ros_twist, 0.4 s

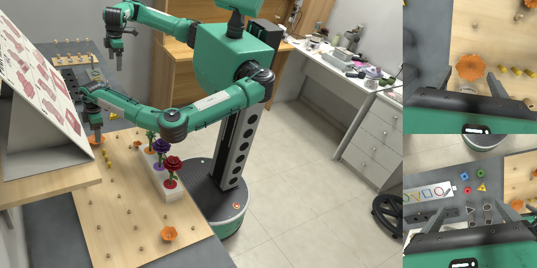R 496 -265 267, 0 0 -100, 2 100 0, 110. L 661 -33 65, 0 1 -100, 0 100 1, 79. Base. Camera 880 1002 922, -47 -63 -62, -86 50 15

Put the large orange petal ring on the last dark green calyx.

right_twist: {linear: {x: 0.000, y: 0.000, z: 0.000}, angular: {x: 0.00, y: 0.00, z: 0.00}}
right_gripper: {position: 0.110}
left_twist: {linear: {x: -0.002, y: 0.000, z: -0.052}, angular: {x: 0.00, y: 0.00, z: 0.00}}
left_gripper: {position: 0.079}
cmd_vel: {linear: {x: 0.000, y: 0.000}, angular: {z: 0.000}}
